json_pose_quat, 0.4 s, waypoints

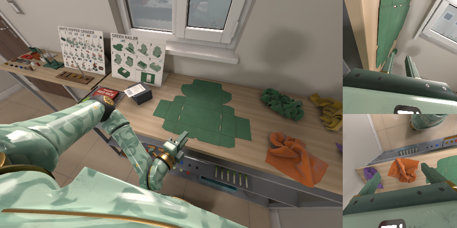R 312 -464 282, 0 0 -100, 0 100 0, 110. L 376 37 90, 93 -34 -15, 20 12 97, 30. Base. Head 17 52. Camera 123 22 563, 59 18 -78, 29 -96 0
{"right": {"position": [0.312, -0.464, 0.282], "rotation": [0.002, -0.002, 1.000, 0.001], "gripper": 0.110}, "left": {"position": [0.376, 0.037, 0.090], "rotation": [0.564, 0.581, 0.490, 0.323], "gripper": 0.030}, "base": [0.000, 0.000, 0.000], "head": [0.299, 0.899]}

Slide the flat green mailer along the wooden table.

{"right": {"position": [0.313, -0.464, 0.282]}, "left": {"position": [0.333, 0.048, 0.023], "rotation": [0.584, 0.579, 0.404, 0.400]}, "head": [0.296, 0.899]}
